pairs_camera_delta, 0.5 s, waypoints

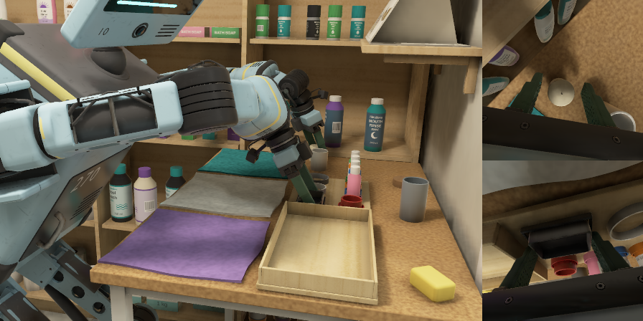R 153 76 1061, 47 87 12, 23 -25 94, 75. L 230 -41 1446, 38 84 37, 33 25 -91, 56. Base. Camera 397, 2 -96 -27

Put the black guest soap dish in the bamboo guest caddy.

R: position x=+0 y=+0 z=+0 rotation rx=-0.1 ry=+0.0 rz=+0.1 grip=+15 | L: position x=+0 y=+0 z=+0
